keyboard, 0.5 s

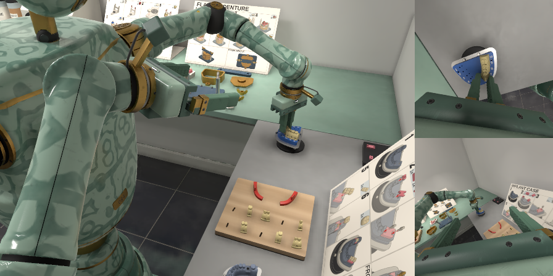R -3 246 500, 70 29 65, 66 7 -75, 110. L 252 600 909, 1 100 1, -81 1 -58, 15. Base. Camera 1533, 0 58 82, 100 0 0

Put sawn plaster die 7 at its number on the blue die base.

L> f9 x15
